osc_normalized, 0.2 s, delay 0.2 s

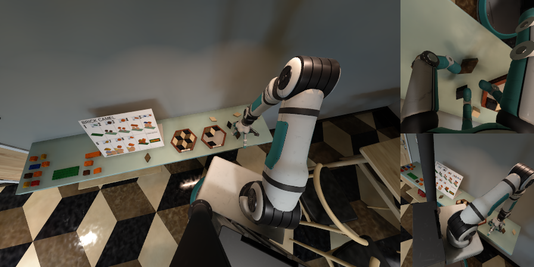R 486 112 59, 0 0 -100, -23 97 0, 48, tips 0 -32 133, 113 -37 129, 19 26 133, -19 26 133, -112 -36 129. Base. Camera -2 212 937, 38 16 -91, 40 -92 0

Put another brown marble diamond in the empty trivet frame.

[0.002, -0.004, -0.043, 0.000, 0.000, 0.000, 0.39, 0.000, 0.000, 0.000, 0.000, 0.000, 0.000, 0.000, 0.000, 0.000, 0.000, 0.000, 0.000, 0.000, 0.000, 0.000, 0.000, 0.000, 0.000]
